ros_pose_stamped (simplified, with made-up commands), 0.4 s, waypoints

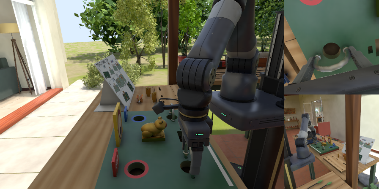R 436 335 78, 1 0 -100, -14 -99 0, 81. Base. Camera 599 677 393, -12 -93 -34, -99 14 -5
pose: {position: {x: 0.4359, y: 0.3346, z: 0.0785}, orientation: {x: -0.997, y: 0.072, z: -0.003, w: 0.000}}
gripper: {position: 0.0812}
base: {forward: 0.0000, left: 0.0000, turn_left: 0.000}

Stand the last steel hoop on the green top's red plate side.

pose: {position: {x: 0.4352, y: 0.3347, z: 0.0599}, orientation: {x: -0.997, y: 0.072, z: -0.003, w: 0.002}}
gripper: {position: 0.0716}
